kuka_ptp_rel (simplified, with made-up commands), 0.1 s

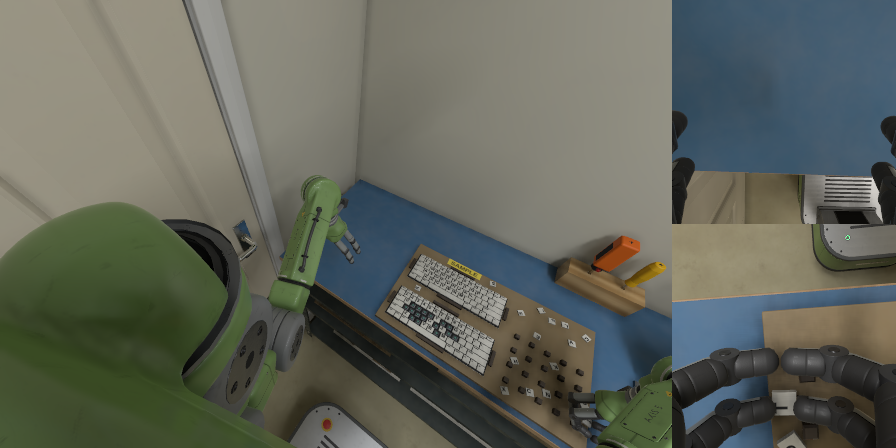R joints 25 4 53 36 127 132 20, 458 -396 28, -23 1 -97, 6 100 0, 1, tips 18 -10 129, 18 6 128, -18 13 131, -18 -14 131. L joints 21 -27 81 56 47 -123 113, 489 331 134, 21 0 -98, 0 -100 0, 126, tips 18 74 147, 18 -74 147, -18 -74 147, -18 74 147. Torso joints 792. Base. Camera 97 45 786, 53 38 -75, 58 -81 0

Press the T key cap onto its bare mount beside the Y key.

R: PTP_REL {A1 -0.02, A2 0.11, A3 -0.04, A4 -0.05, A5 -0.03, A6 0.05, A7 -0.02}
R: SET_thumb({thumb_x 0.0, thumb_y 1.0, thumb_z -0.6})
R: SET_index({index_x 0.0, index_y -1.4, index_z -1.0})
R: SET_middle({middle_x 0.0, middle_y -1.0, middle_z -0.5})
R: SET_ring({ring_x 0.0, ring_y 1.1, ring_z -0.5})
